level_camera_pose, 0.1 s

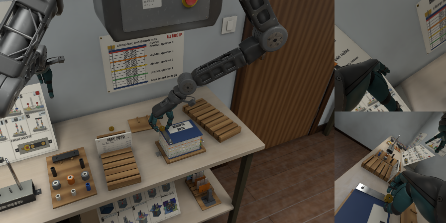R -22 804 928, -1 100 1, -97 0 -25, 29, tips 15 24 124, 23 68 125, 6 69 125, -10 40 65. L -463 620 955, 0 100 0, 39 0 -92, 96, tips 15 12 123, 21 -106 124, 4 -106 125, -13 -107 122. Base. Camera 915, 0 61 79, 100 0 0
R494701482499600501403500475029t500500500i500500500m500500500r500500500 L384655489500600500539500408096t500500500i500500500m500500500r500500500 B500500500

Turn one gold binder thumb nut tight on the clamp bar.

R495701482499600501409500459029t500499500i499501500m500499500
